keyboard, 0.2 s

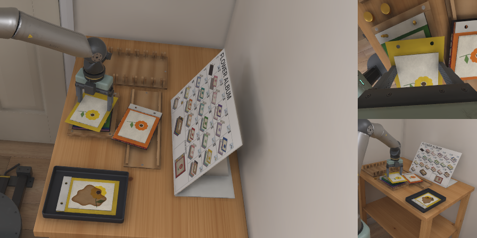R -149 1025 1016, 0 100 0, 96 0 -27, 95. Camera 1093, 10 72 69, 99 -13 0

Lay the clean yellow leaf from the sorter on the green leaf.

> a4 r5 w10 q13 x9
